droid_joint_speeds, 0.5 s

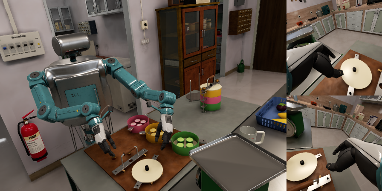R joints 69 -6 -59 60 16 -70 85, 646 80 173, 17 40 -90, 94 -34 3, 24, tips 15 20 124, 15 74 125, 6 44 74. L joints 66 20 -8 42 47 -69 -6, 692 292 163, -3 -43 -90, -100 5 1, 33, tips 15 -13 124, 15 -80 125, 6 -43 74. Torso joints 326. Base. Camera 1364 25 714, -88 28 -38, 35 93 -11

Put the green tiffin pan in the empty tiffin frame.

[-0.01, 0.01, 0.00, 0.01, 0.00, 0.00, 0.00, 0.75, 0.000, 0.000, 0.000, 0.000, 0.000, 0.000, 0.000, 0.000, 0.000, 0.00, 0.00, 0.00, 0.01, 0.00, 0.00, 0.01, 0.65, 0.000, 0.000, 0.000, 0.000, 0.000, 0.000, 0.000, 0.000, 0.000, 0.000, -0.062, 0.170, 0.000]
